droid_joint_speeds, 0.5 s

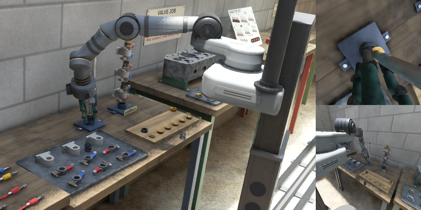R joints 10 -28 89 52 -44 56 21, 664 1 53, 3 -38 -93, 5 -92 38, 39. Torso joints 840. Base. Camera -172 1478 812, 31 -87 -37, -92 -38 12

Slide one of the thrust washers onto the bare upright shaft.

[0.00, 0.00, 0.01, -0.01, 0.00, 0.00, 0.00, 0.58, 0.000, 0.000, 0.000, 0.000]
